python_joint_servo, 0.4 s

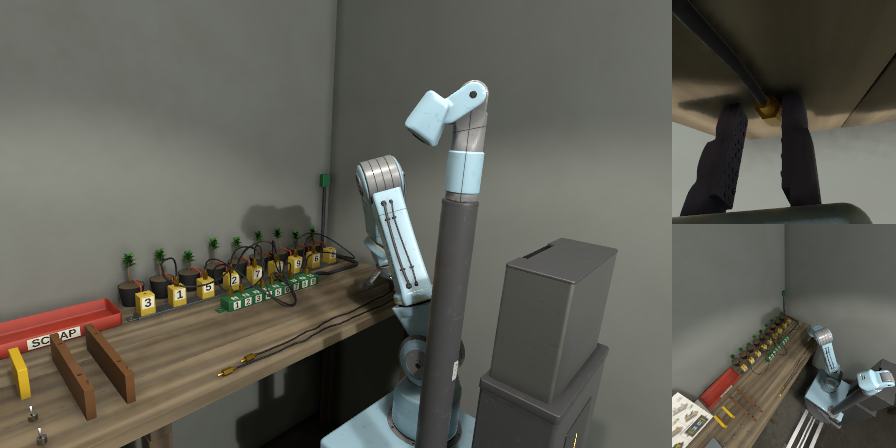R joints -6 24 -47 125 -23 22 59, 396 -304 15, 4 -50 -86, 100 8 0, 24. Torso joints 326. Base. Camera -342 725 510, 68 -69 -23, -70 -71 5
arm.servo_j([-0.101, 0.413, -0.821, 2.175, -0.397, 0.387, 1.035])
arm.gripper.move(0.024)
torso.move(0.326)
base.move(0.000, 0.000, 0.000)

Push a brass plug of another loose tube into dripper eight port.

arm.gripper.move(0.000)
